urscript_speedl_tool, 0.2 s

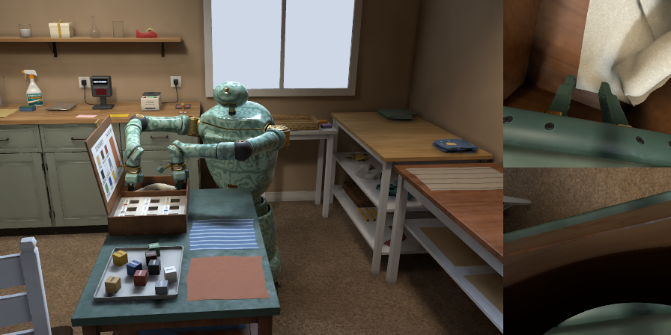R -533 807 1874, -12 99 -2, -8 1 100, 3. L -325 809 1920, 0 100 -1, -30 1 95, 35. Base. Camera 834, 0 33 94, 100 -1 0

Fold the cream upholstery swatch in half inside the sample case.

speedl(in_tool([0.000, 0.000, 0.000, 0.00, 0.00, 0.00]), a=5) # right
rq_move(250) # right
speedl(in_tool([0.002, -0.002, 0.009, 0.00, 0.00, 0.00]), a=5) # left
rq_move(173) # left
set_base([0.000, 0.000, 0.00])
